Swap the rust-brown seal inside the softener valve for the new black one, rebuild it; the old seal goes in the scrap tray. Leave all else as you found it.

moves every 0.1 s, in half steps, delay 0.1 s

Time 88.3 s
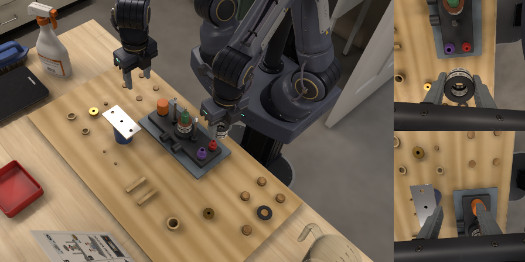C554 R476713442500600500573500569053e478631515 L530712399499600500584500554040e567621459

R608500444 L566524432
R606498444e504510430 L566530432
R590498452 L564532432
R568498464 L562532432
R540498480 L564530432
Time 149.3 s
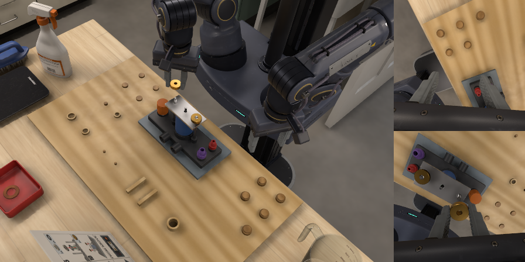C554 R497705434500600500400500509029e465644506 L553701386500600500404500473066e617621425

R502528502500444500500
R502532502500464500500
R500532502500484500500
R500526502
R502520502
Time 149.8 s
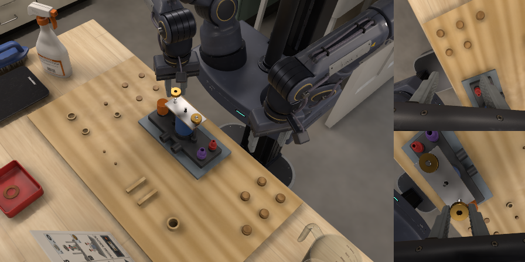C554 R497713434500600501403500476029e462649503 L553701386500600500404500473066e617621425

R502516502
R500514502
R500516502
R502514502
R502508502
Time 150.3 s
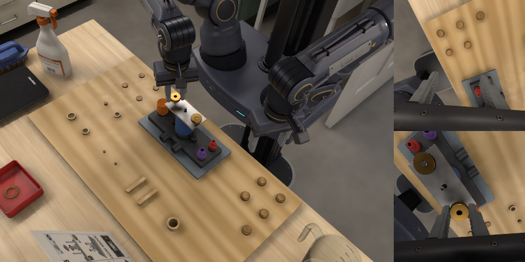C554 R497718434500600500403500477029e461650502 L553701386500600500404500473066e617621425

hold
hold
R500502502500548500500
R500502502500594500500e520474508
R500502502500618500500
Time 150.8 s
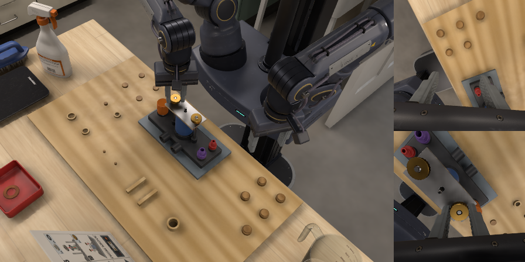C554 R497718434500600500400500507029e463647503 L553701386500600500404500473066e617621425

R500502502500622500500
R500502502500624500500
R500502504500622500500e528468504
R500502504500620500500
R500502504500620500500
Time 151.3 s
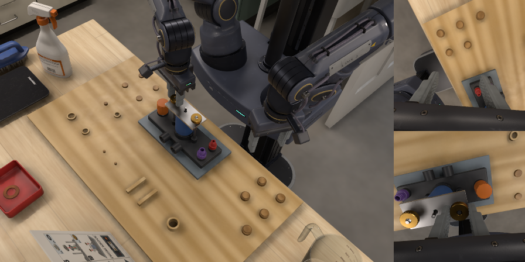C554 R497718434501600500459500591029e470638505 L553701385500600500404500473066e617621425

R500502504500622500500
R500502502500622500500 L500498502
R500502502500620500500
R500502502500622500500e526482498
R500502504500622500500
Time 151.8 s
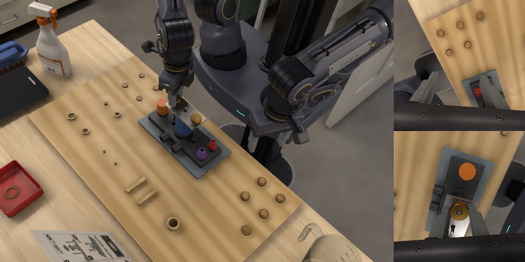C554 R497718434500600499560500580029e479632505 L553701386500600500404500473066e617621425

R500502504500622500500
R500502504502620500500
R500502504500622500500
R500502504500622500500
R500502504500622498500
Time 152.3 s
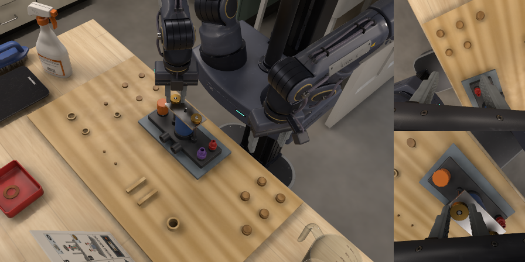C554 R497718434500600499600500496029e485628505 L553701385500600500404500473066e617621425

R500502504500622498500
R500502504500622498500e518492496
R500502504500624500500
R500502504500622500500
R500502502500622500500
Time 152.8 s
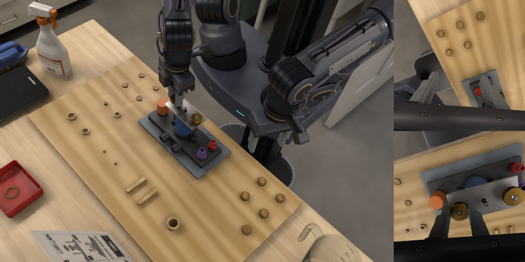C554 R497718434499600500534500406029e492624504 L553701385500600500404500473066e617621425

R500502502500622498500
R500502502500620498500
R500502502500622500500
R500502502500622500500
R500502502500624500500
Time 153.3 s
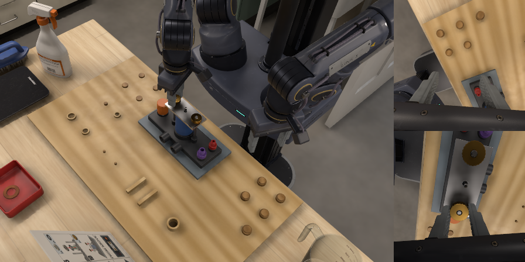C554 R497719434500600500434500425029e499622503 L553701386500600500404500473066e617621425

R500502502500622500500e520496496
R500502502500616500515
R500502502500582500513e524494494
R500502502500542500500
R500502502500514500500
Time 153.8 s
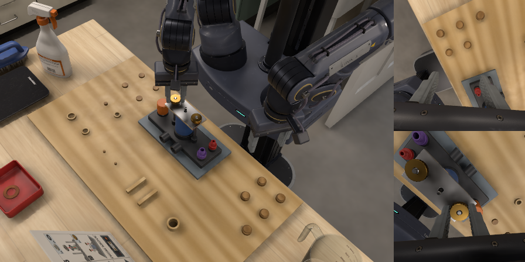C554 R497719434500600500400500496036e504621501 L553701385500600500404500473066e617621425

hold
hold
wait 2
R502498502500452500500
R502498502500404500500
R500498502500382500500
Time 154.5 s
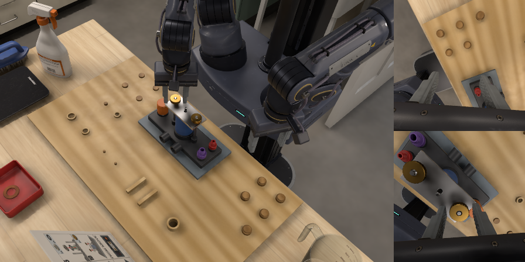C554 R497719434500600500401500486042e504621501 L553701385500600500404500473066e617621425

R500498502500380500500
R500498502500378500500
R500500504500380500500
R500500504500378500500
R500500502500378500500
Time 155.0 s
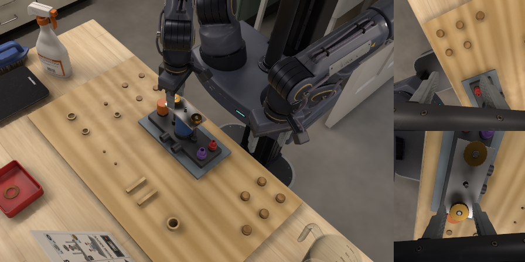C554 R497719434500600500474500403042e497623503 L553701385500600500404500473066e617621425

R502498502500380500500
R502498502500382500500
R500498502500380500500
R500500502500380500500
R500500502500380500500
